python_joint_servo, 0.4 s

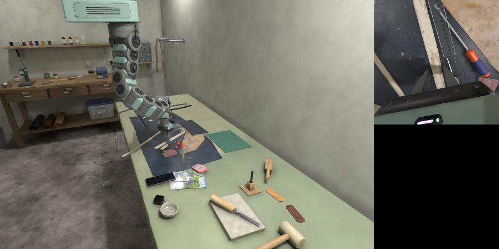R joints -40 -6 27 32 51 -31 38, 328 127 14, -1 0 -100, 51 -86 0, 40. Torso joints 380. Base. Camera -31 -1255 775, 33 85 -41, 93 -36 -1
arm.servo_j([-0.695, -0.108, 0.475, 0.551, 0.890, -0.547, 0.662])
arm.gripper.move(0.040)
torso.move(0.380)
base.move(0.000, 0.000, 0.000)

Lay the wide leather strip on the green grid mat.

arm.servo_j([-0.694, -0.109, 0.475, 0.552, 0.886, -0.547, 0.666])
arm.gripper.move(0.037)
